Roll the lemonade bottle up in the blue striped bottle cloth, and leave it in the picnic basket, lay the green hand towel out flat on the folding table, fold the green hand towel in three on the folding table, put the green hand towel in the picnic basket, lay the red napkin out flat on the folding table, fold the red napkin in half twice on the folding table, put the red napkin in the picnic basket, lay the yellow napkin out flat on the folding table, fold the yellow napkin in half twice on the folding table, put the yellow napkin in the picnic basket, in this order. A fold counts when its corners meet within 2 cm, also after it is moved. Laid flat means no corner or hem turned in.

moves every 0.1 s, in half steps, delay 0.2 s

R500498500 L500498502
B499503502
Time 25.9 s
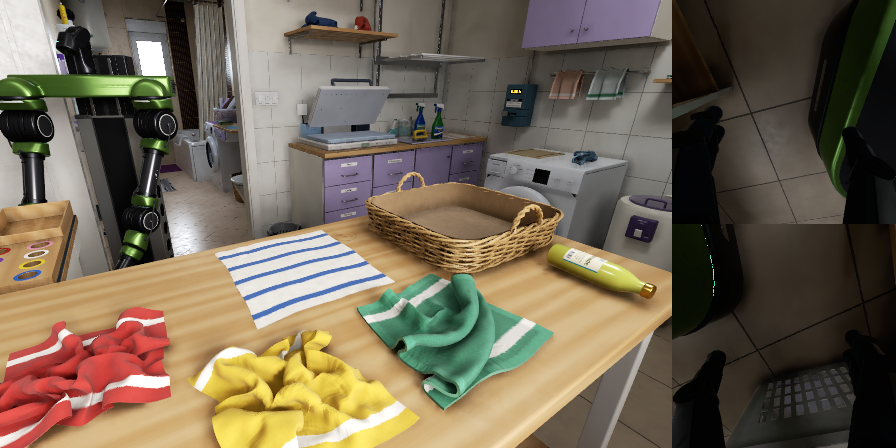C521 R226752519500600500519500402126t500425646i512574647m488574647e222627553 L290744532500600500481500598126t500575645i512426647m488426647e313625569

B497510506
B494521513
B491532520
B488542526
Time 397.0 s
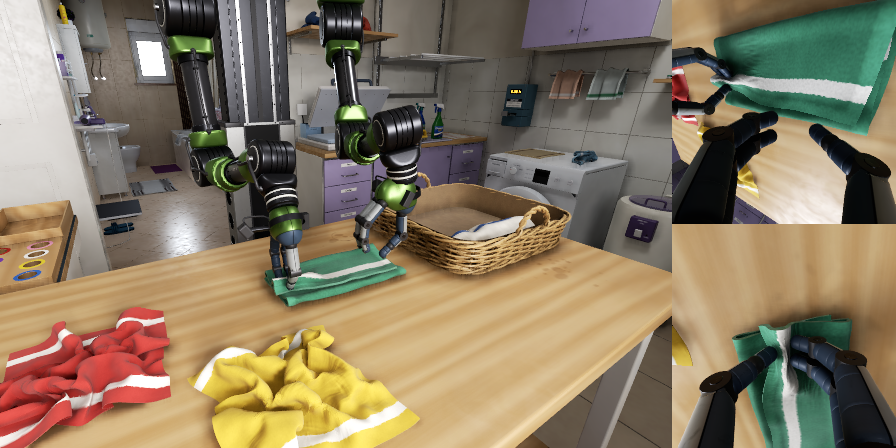C521 R479593403499600503456497590012t500484645i512515647m488513647e420554484 L521580413456588482581548533034t500537646i512485647m488486647e516539501

Rt500505500i500495500m500494500
Rt500505500i500494500m500494500
Rt500506499i500494499m500493499
Rt500502499i500493499m500492499
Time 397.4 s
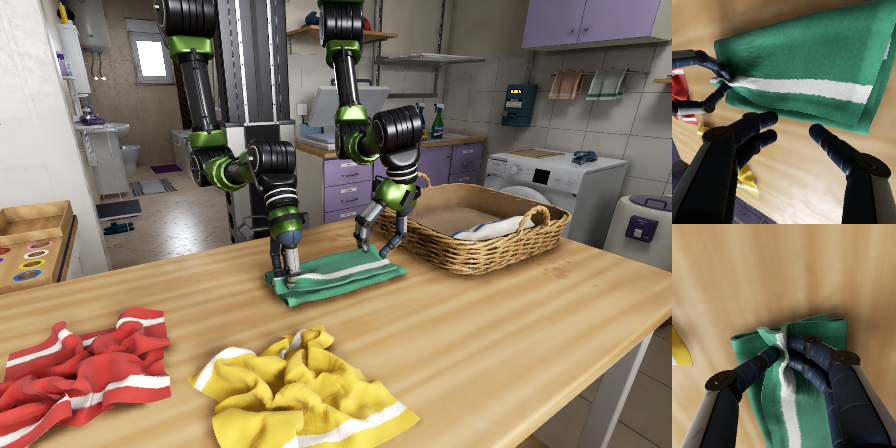C521 R479593403499600503456497590006t500487646i512512647m488510648e420554484 L521580413456588482581548533034t500537646i512485647m488486647e516539501

Ri500492499m500494499
Rm500496498
Ri500492499
Rt500510496i500493496m500491496
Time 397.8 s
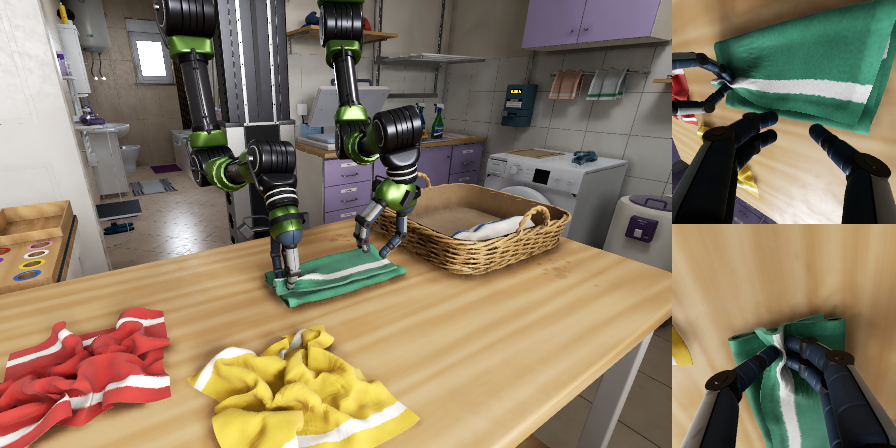C521 R479593403499600503456497590005t500485647i512508648m488507649e420554484 L521580413456588482581548533034t500537646i512485647m488486647e516539501

Rt500521490i500484492m500482492
Rt500531482i500477486m500474486
Rt500532480i500475485m500473485
Rt500532481i500476486
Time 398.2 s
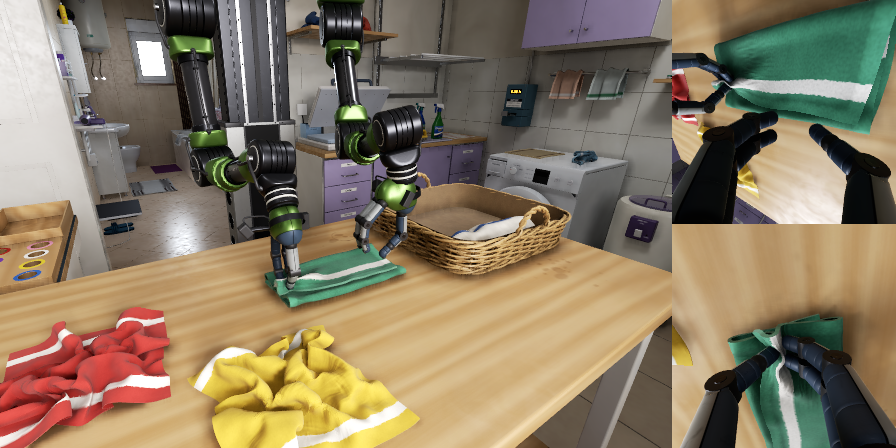C521 R479593403499600503456497590002t500487646i512506647m488505647e420554484 L521580413456588482581548533034t500537646i512485647m488486647e516539501

hold
Rt500531482
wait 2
R500494502
R500492502
R500492502
R499494504
R497496507
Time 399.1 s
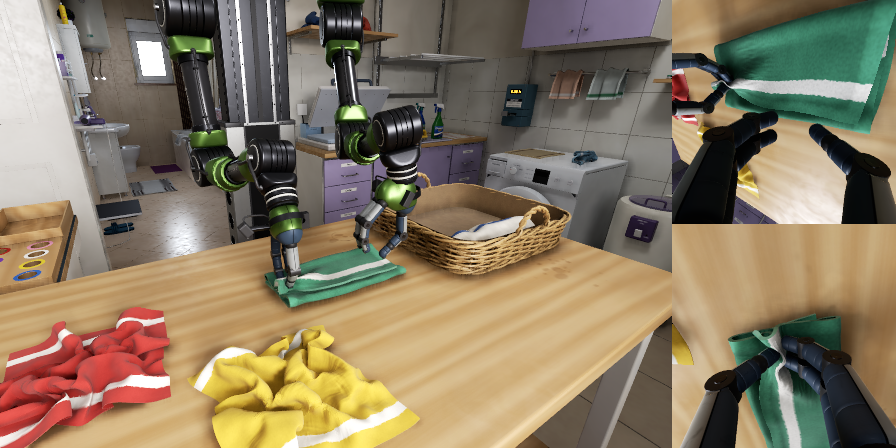C521 R480593403499600503456497590000t500487645i512505647m488505647e420554484 L521580413456588482581548533034t500537646i512485647m488486647e516539501

R496498511
R494498515
R492498515
R494498513
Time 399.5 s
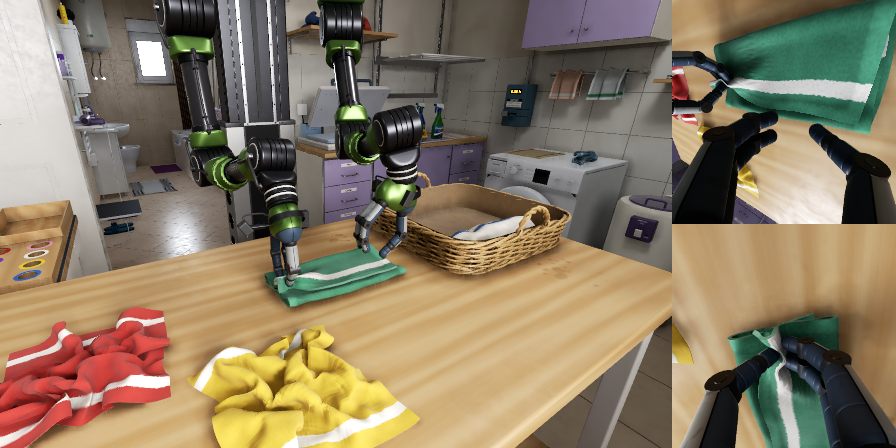C521 R479592404499600503456497590000t500487645i512505647m488505647e420554485 L521580413456588482581548533034t500537646i512485647m488486647e516539501

hold
hold
hold
R497500507
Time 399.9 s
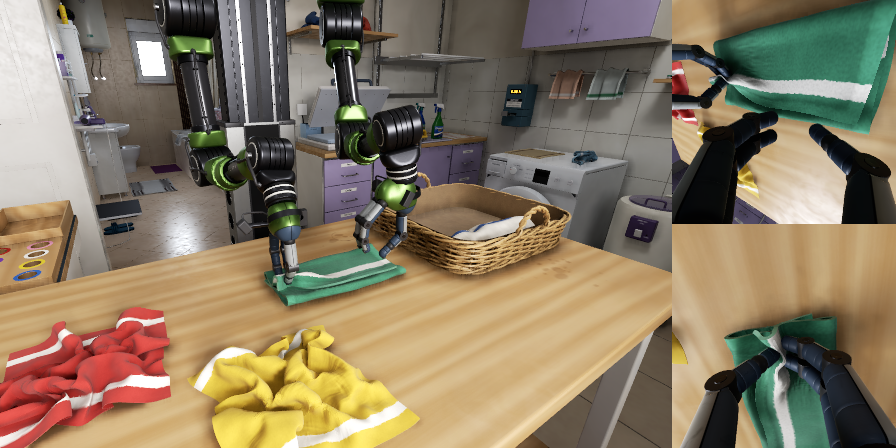C521 R478592405499600503456497590000t500487645i512505647m488505647e419554486 L521580413456588482581548533034t500537646i512485647m488486647e516539501

R495500509
R494498513
R494498515
R494498515
R494500515
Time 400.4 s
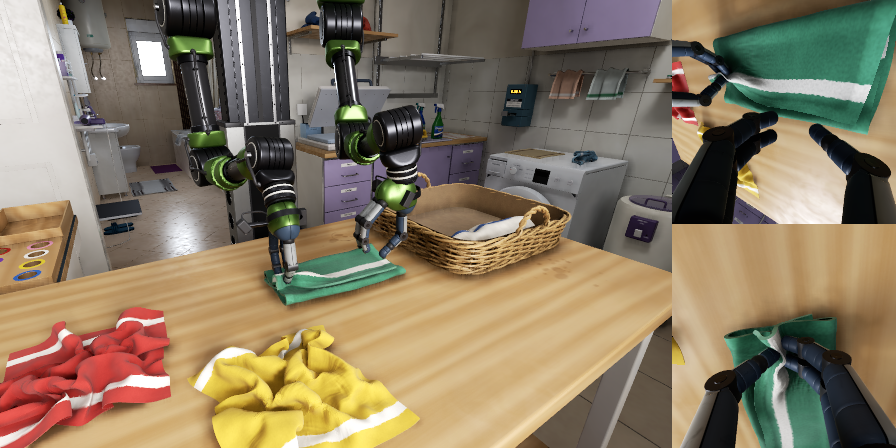C521 R478592406499600503456497590000t500487645i512505647m488505647e419555487 L521580413456588482581548533034t500537646i512485647m488486647e516539501

R494498513
R496498513
R496498511
hold
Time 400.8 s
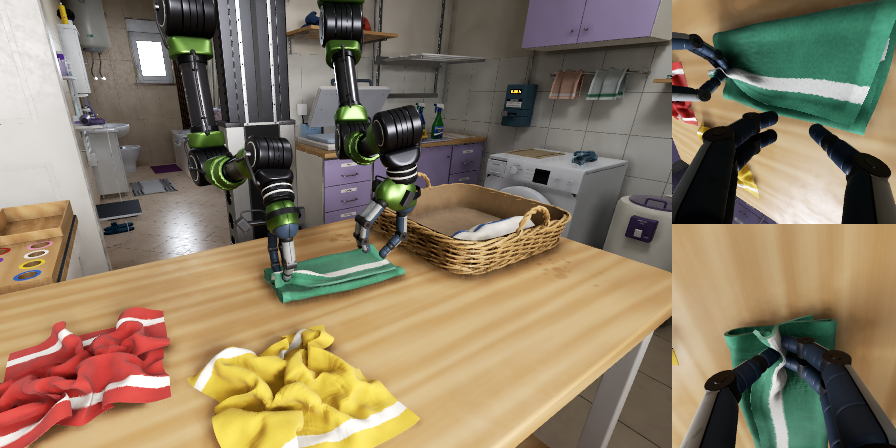C521 R477592408499600503456497590000t500487645i512505647m488505647e417555488 L521580413456588482581548533034t500537646i512485647m488486647e516539501

hold
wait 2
R500502502
R500506502500498500500
R500508502
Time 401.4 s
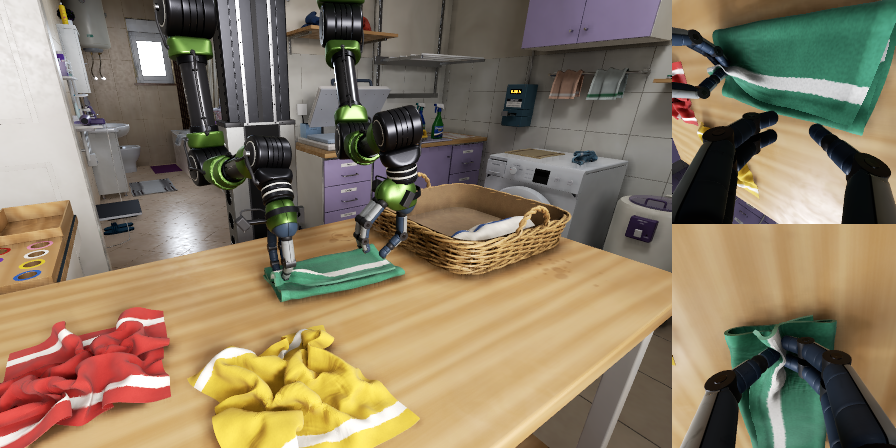C521 R477592409499600503456497590000t500487645i512505647m488505647e417555489 L521580413456588482581548533034t500537646i512485647m488486647e516539501

R500508502498496498500
R498508502
R498508502498496498500
R500508502
